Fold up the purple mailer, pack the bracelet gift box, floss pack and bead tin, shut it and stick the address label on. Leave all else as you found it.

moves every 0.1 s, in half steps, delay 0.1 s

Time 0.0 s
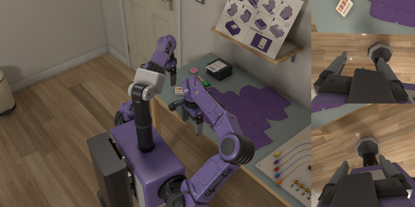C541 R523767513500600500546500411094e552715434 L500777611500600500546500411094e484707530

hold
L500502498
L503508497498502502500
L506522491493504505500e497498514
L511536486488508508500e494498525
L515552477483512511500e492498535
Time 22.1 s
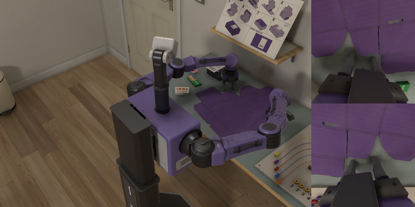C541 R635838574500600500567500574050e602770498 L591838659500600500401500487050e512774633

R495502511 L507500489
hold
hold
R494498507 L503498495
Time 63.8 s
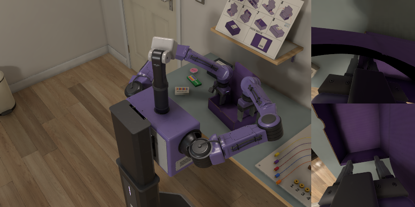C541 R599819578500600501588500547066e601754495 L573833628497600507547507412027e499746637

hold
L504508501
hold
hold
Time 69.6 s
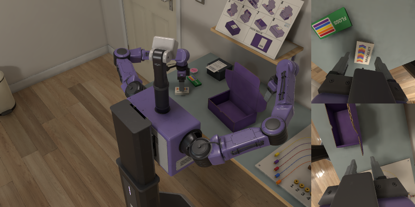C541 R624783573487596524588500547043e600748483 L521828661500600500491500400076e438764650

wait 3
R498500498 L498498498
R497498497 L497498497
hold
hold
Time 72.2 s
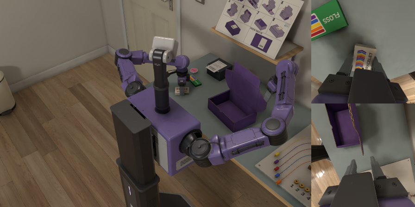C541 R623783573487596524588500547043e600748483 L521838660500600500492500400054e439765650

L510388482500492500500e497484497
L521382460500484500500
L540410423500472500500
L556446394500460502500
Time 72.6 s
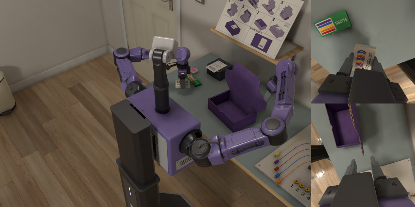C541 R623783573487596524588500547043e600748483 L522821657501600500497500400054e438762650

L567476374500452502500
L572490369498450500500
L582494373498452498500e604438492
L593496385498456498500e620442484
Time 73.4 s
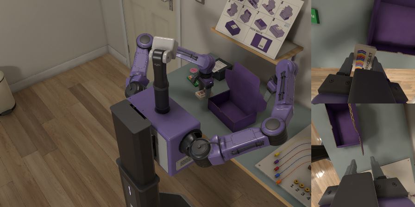C541 R623783573487596524588500547043e600748483 L553813619499600501546501411054e475741645

L630516494499498496500e611520459
L603528498e587528466
L564526500
hold
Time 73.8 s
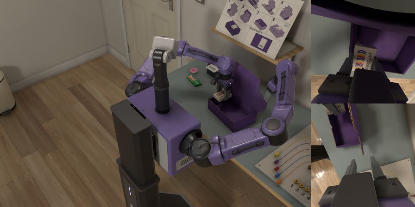C541 R624783573487596524588500547043e600748483 L576815617499600500548500412054e497744638

hold
hold
hold
hold
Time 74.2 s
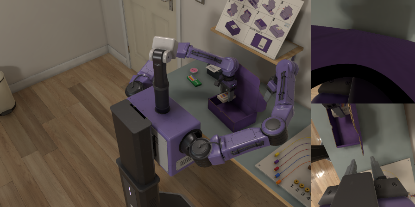C541 R623783573487596524588500547043e600748483 L580817617500600500548500412054e500745636

L500532500
L500566500
L500590500e515542507
L502590500e515546507
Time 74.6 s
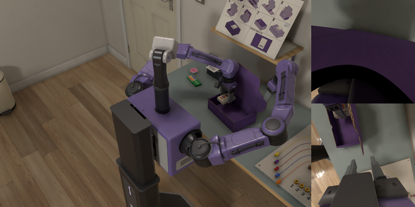C541 R623783573487596524588500547043e600748483 L580822617500600500548500412054e501747637

L500572500
L500550500
L500526500
hold
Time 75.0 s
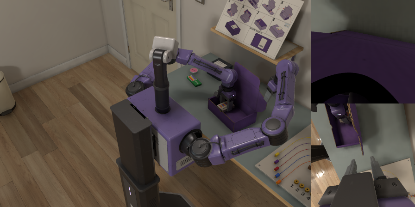C541 R624783573487596524588500547043e600748483 L580836617500600500548500412054e503754637

hold
hold
L498500500500500500510
hold
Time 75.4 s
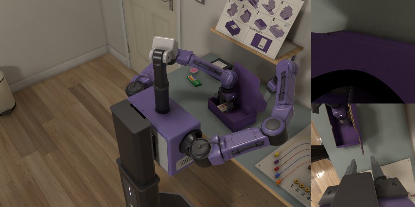C541 R623783573487596524588500547043e600748483 L580837617500600500548500412054e503754637

L500500500
hold
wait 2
L500478500
L500442500
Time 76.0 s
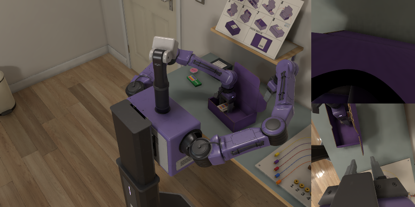C541 R624783573487596524588500547043e600748483 L580837617500600500548500412064e503754637

L497404503500498500500e480458500
L492382507500494500500e474450498
L472390526500478500500e456448507
L442420559500452502500e430452519
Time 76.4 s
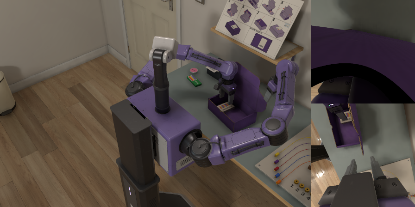C541 R624783573487596524588500547043e600748483 L579820618501600500550500413064e500748637

L417452588500430502500e407464531
L401472605498418502500e394474534
L398480608500414502500e391482529
L396482608500412502500e392488523
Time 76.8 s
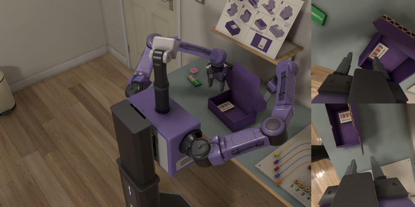C541 R623783573487596524588500547043e600748483 L565811634501600500582499442064e485740642

L398484608500412502500e398494516
L400488611500412502500e405500512
L412498618500414502500e424510510
L429514626500420502500e451516510
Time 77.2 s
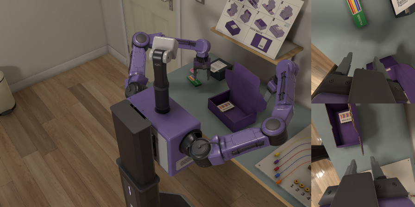C541 R623783573487596524588500547043e600748483 L547808654501600500600499494064e466739646

L456534632500430502500e490522510
L487556632500442502500e528526510
L506578612502458502500e550534513
L511594578502474500500e548538513
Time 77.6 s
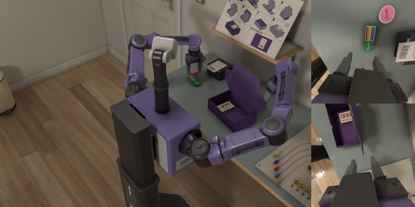C541 R623783573487596524588500547043e600748483 L540814677500600499594500535064e462743648

L507584543504486501500e532536511
L502550519e515520505
L501518506502498498500
hold
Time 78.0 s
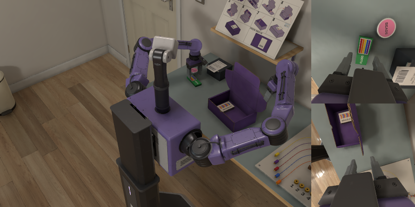C541 R624783573487596524588500547043e600748483 L541827685500600500590500544064e469749650

hold
hold
L495526503
L492548507
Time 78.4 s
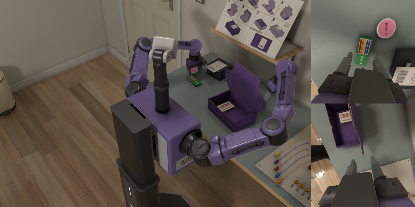C541 R624783573487596524588500547043e600748483 L541827685500600500590500544064e469749650

L490560506
L497550503
L500530500
hold
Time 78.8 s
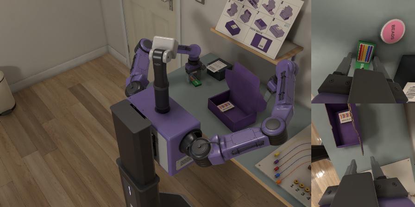C541 R623783573487596524588500547043e600748483 L540837686500600500590500544064e470752650

hold
hold
hold
L500500500500500500471
hold
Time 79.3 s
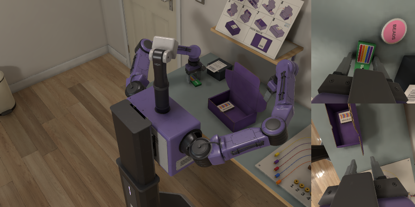C541 R623783573487596524588500547043e600748483 L540838686500600500590500544064e470752651

hold
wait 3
L500494500
L500462500
L500422498e483474494
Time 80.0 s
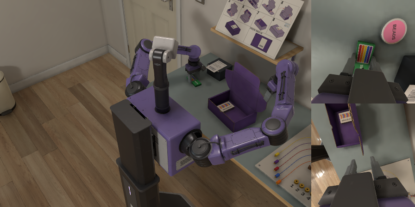C541 R624783573487596524588500547043e600748483 L540838686500600500590500544043e470752651

L503388484500502500500e478462489
L508378463500504502500e479456485
L518398428500508502500
L527424395500512502500
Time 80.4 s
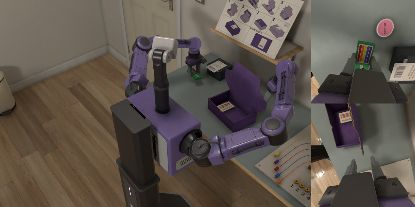C541 R623783573487596524588500547043e600748483 L541821683501600500590499543043e466746649

L533452372500516502500
L534466364500518502500e506462481
L535472360498518500500e515468481
L538474359498518500500e525468479
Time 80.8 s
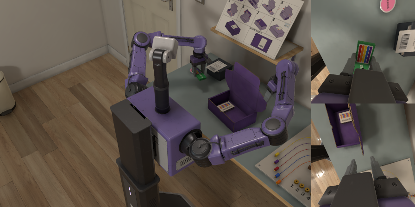C541 R624783573487596524588500547043e600748483 L546810663500600501594500534043e466738645

L543478360498524500500e538468476
L551484362498534502500e555472473
L564494369498550502500e574484473
L578504378498564500500e588498472
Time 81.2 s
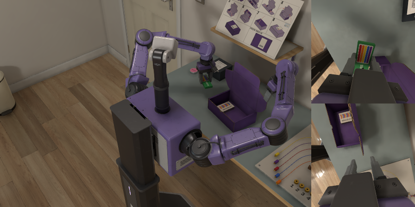C541 R623783573487596524588500547043e600748483 L554805638500600501598500520043e472732641

L589514387498576500500e598514473
L593518394498582500500e603526472
L594522400498586500500e603536468
L595522402498588498500e603542461
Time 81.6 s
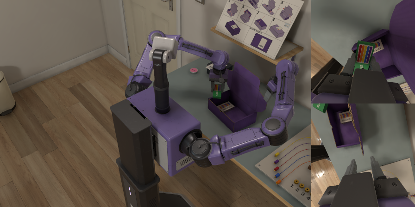C541 R624783573487596524588500547043e600748483 L569807617499600501597501476043e490733635

L595524402498588498500e601548453
L593526406498586498500e596552446
L582536418498574498500e584556447
L564544434500558498500e565554455
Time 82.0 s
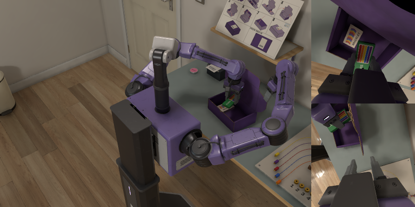C541 R624783573487596524588500547043e600748483 L586811599499600500570501428043e509741627

L538534459500536498500
L516518483
hold
hold
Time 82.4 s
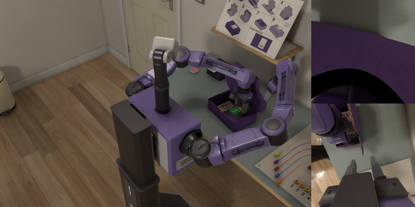C541 R624783573487596524588500547043e600748483 L595817591500600501548501412043e517748620

hold
L500532500
L500566500
L500590500
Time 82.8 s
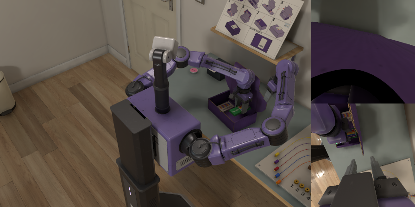C541 R624783573487596524588500547043e600748483 L595818591500600501548500412043e517749620

L500590500e511546505
L500572500
L500552500
L500526500
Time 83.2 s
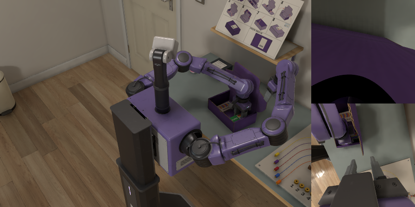C541 R624783573487596524588500547043e600748483 L595834591500600500548501412043e520756621

hold
hold
L500502500500500500510
hold
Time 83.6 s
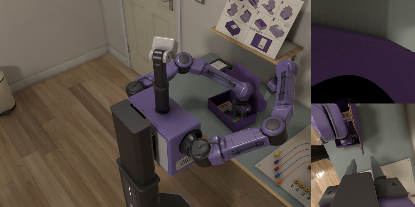C541 R623783573487596524588500547043e600748483 L595837591500600500548500412043e520758621

hold
hold
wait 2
L500492500
L500464500
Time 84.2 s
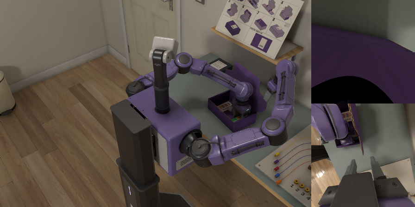C541 R624783573487596524588500547043e600748483 L595837591500600500548500412053e520758621

L500428500
L497398503e483454504
L493390513500500498500e475450509
L477412546501500496500e458458534
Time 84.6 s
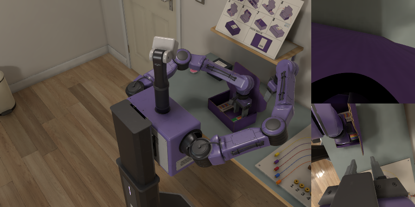C541 R624783573487596524588500547043e600748483 L595824591500600500548500412053e519752621

L459444581503500495500e438466556
L447476611504500493500e422482573
L440494624506500491500e414494575
L439504628506500491500e410504572
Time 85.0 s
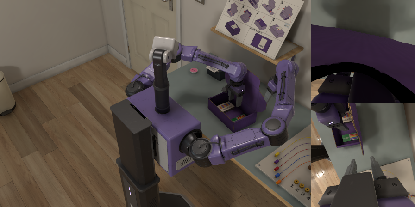C541 R624783573487596524588500547043e600748483 L588814606505600502548500412053e508746630

L439506626506500491500e408510566
L439506626506500491500e407516559
L439506626506500491500e407518551
L439506628506500491500e408522543
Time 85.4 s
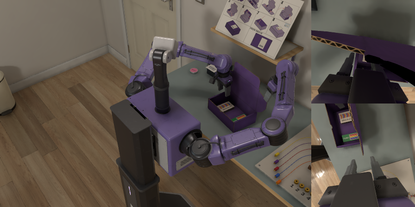C541 R624783573487596524588500547043e600748483 L577815629512599506548500412053e491747642

L439506626506500491500e410524535
L439506626506500491500e411528530
L439504626506498491500e419528523
L439506626506498491500e420530517
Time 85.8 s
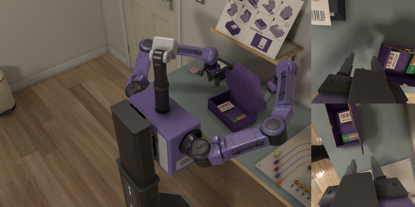C541 R624783573487596524588500547043e600748483 L566816652518598509548500412053e474752650

L439506626507500489500e428530513
L439504626507500489500e435528508
L440504624507500489500e441528505
L440504624508498492500e451524501
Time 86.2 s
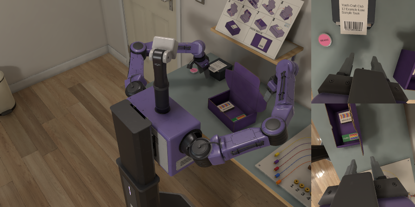C541 R623783573487596524588500547043e600748483 L555817676524596512548499412053e460757652

L440504624508500492500e459526501
L439506626507500489500
L443514620507500489500
L455540592
